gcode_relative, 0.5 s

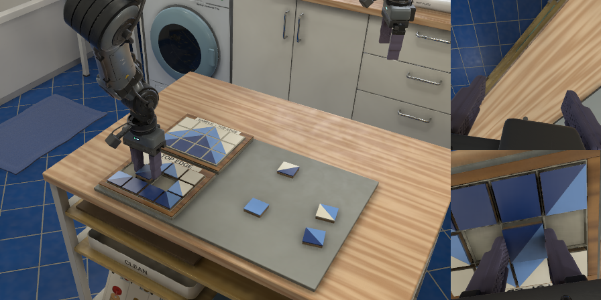R -175 -195 49, 0 0 -100, -87 50 0, 44. L 451 106 253, 0 0 -100, 0 -100 0, 94. Base. Camera 58 -1202 849, -3 81 -59, 100 4 0

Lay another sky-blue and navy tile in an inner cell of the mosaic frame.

T1 G91 G1 X0.4 Y0.3 Z-8.6 A0.0 B0.0 C0.0 S54.1
